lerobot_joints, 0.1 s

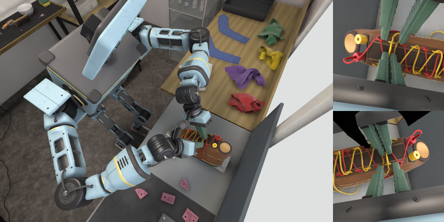R joints 117 38 -77 103 77 -51 -37, 615 -51 182, 46 61 -64, 81 1 59, 18. L joints 131 20 -92 97 65 -70 -11, 619 -2 175, 57 -22 -79, -81 0 -59, 3. Torso joints 308. Base. Camera 652 -301 876, -29 40 -87, 84 54 -4
{"right_j1.pos": 116.9, "right_j2.pos": 38.4, "right_j3.pos": -77.2, "right_j4.pos": 102.7, "right_j5.pos": 76.7, "right_j6.pos": -50.6, "right_j7.pos": -37.0, "right_grip.pos": 16, "left_j1.pos": 131.5, "left_j2.pos": 19.7, "left_j3.pos": -91.9, "left_j4.pos": 96.6, "left_j5.pos": 65.0, "left_j6.pos": -69.6, "left_j7.pos": -11.2, "left_grip.pos": 3, "t1.pos": 307.9, "forward.pos": 0.0, "left.pos": 0.0, "turn_left.pos": 0.0}

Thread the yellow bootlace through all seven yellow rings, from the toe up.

{"right_j1.pos": 116.5, "right_j2.pos": 37.0, "right_j3.pos": -76.8, "right_j4.pos": 101.9, "right_j5.pos": 77.1, "right_j6.pos": -49.8, "right_j7.pos": -37.2, "right_grip.pos": 16, "left_j1.pos": 131.9, "left_j2.pos": 22.1, "left_j3.pos": -91.3, "left_j4.pos": 98.4, "left_j5.pos": 65.7, "left_j6.pos": -70.0, "left_j7.pos": -11.9, "left_grip.pos": 0, "t1.pos": 307.9, "forward.pos": 0.1, "left.pos": 0.0, "turn_left.pos": 0.0}
